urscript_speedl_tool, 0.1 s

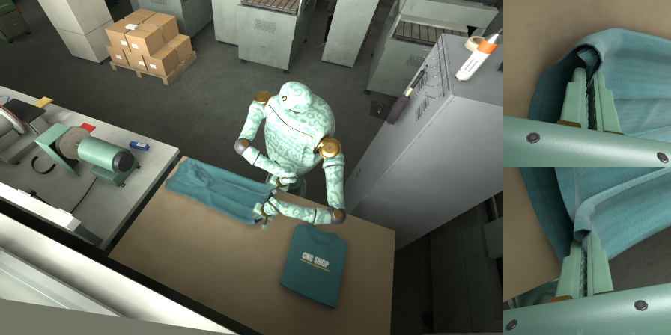R 139 1218 715, -37 91 15, -85 -40 35, 3. L 50 1221 541, -37 92 14, -86 -39 34, 5. Base. Camera 1283, 2 81 58, 100 -2 0

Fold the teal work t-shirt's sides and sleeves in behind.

speedl(in_tool([0.000, -0.048, 0.048, 0.12, 0.01, 0.01]), a=5) # right
rq_move(252) # right
speedl(in_tool([0.008, -0.047, 0.044, 0.12, 0.02, 0.01]), a=5) # left
rq_move(249) # left
set_base([0.000, 0.000, 0.00])
